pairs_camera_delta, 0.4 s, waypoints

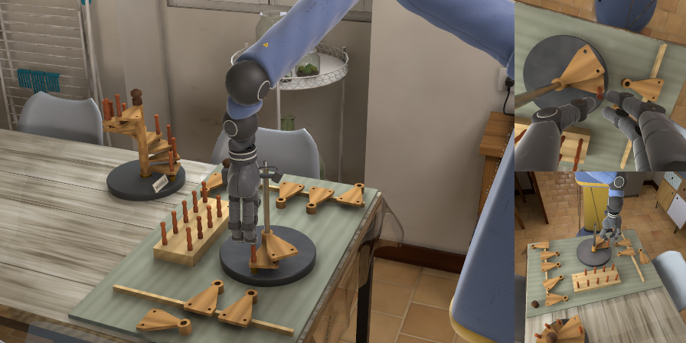R -19 135 1561, 6 90 43, -24 43 -87, 13, tips 0 -20 177, 15 18 179, -15 14 178. Base. Camera 1735, -3 -89 -46

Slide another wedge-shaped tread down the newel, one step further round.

position x=-41 y=-39 z=+23 rotation rx=+0.0 ry=+0.1 rz=-0.1 grip=+39 thumb thumb_x=+0 thumb_y=-19 thumb_z=+0 index index_x=+0 index_y=+19 index_z=-1 middle middle_x=+0 middle_y=+22 middle_z=+0 | base forward=+0 left=+0 turn_left=+0.0
